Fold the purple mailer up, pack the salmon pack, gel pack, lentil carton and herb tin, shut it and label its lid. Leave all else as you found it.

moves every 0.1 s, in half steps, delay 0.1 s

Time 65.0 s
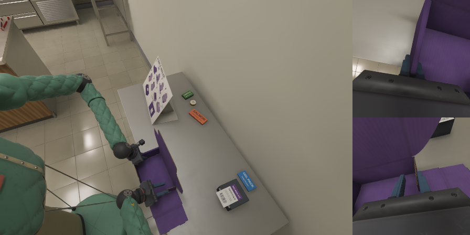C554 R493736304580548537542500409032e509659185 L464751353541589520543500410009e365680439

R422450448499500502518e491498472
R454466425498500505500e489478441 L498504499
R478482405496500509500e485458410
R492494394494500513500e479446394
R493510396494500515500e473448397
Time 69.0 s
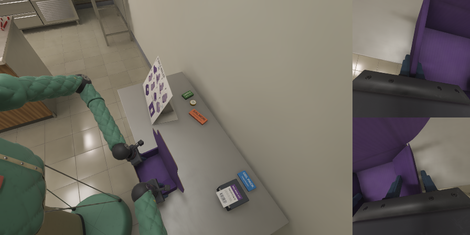C554 R496747303540589521542502409031e514647184 L462751352540589521545500411009e364680438

R509516484
R508510482498500499490
R507510484498502499473
R506510487495502498500
hold
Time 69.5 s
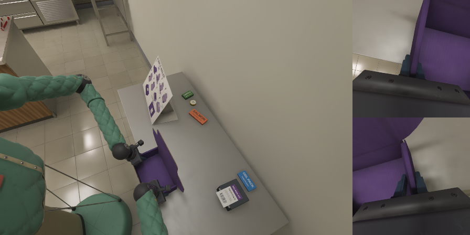C554 R497747302539589523543504410020e513647181 L462751352540589520545500411009e364680438

R502512490
hold
hold
hold
hold
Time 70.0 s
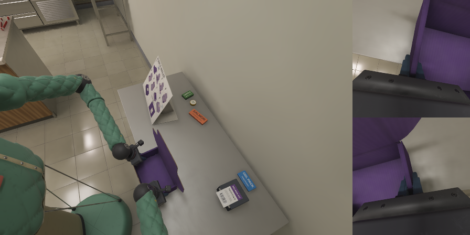C554 R497747301541589521544500410009e514647182 L462751352540589521545501411009e365680438

R499524497499504502497
R499536497
R499548497e496522518
R500552496
R501546498
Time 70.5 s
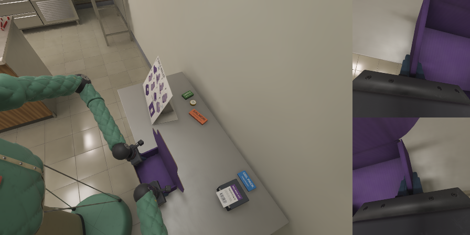C554 R497750301541589520544500410009e514648183 L462751352540589521545501411009e365680438

R500536496499504502497
hold
hold
hold
R503514499502504496495
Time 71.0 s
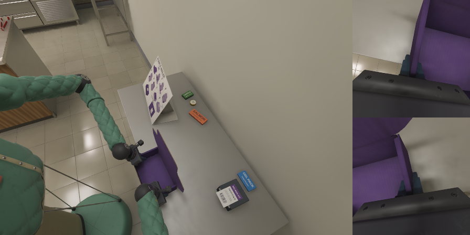C554 R497751301539590520544500410010e514648184 L462751352540589521545501411009e365680438

R506502501 L504502502
R526498511502506496500 L525502513501506498500
R549498522e509494524 L551502527
R560498528502508496500e513490530 L562502532501506498500
R560498528502508496500e509496530 L563502535501508498500
